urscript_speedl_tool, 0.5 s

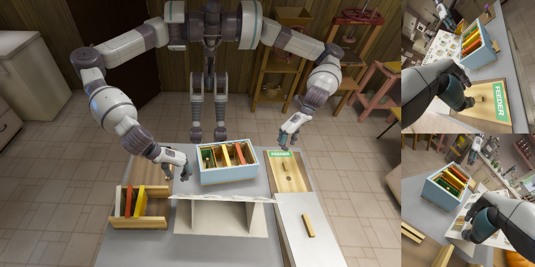R -101 779 482, 2 99 -15, 100 -1 7, 26, tips 21 35 154, 30 81 155, 6 81 154. L 428 803 674, 14 97 -22, 88 -2 48, 31, tips 21 -32 153, 30 -84 155, 6 -84 154. Base. Camera 954, 0 73 68, 100 0 0

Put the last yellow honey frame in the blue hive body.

speedl(in_tool([-0.095, -0.212, 0.020, 0.01, 0.08, 0.09]), a=5) # right
rq_move(199) # right
set_thumb([0.000, 0.000, 0.000]) # right
set_index([0.000, 0.000, 0.000]) # right
set_middle([0.000, 0.000, 0.000]) # right
speedl(in_tool([0.000, 0.000, 0.000, 0.00, 0.00, 0.00]), a=5) # left
rq_move(189) # left
set_thumb([0.000, 0.000, 0.000]) # left
set_index([0.000, 0.000, 0.000]) # left
set_middle([0.000, 0.000, 0.000]) # left
set_base([0.000, 0.000, 0.000])
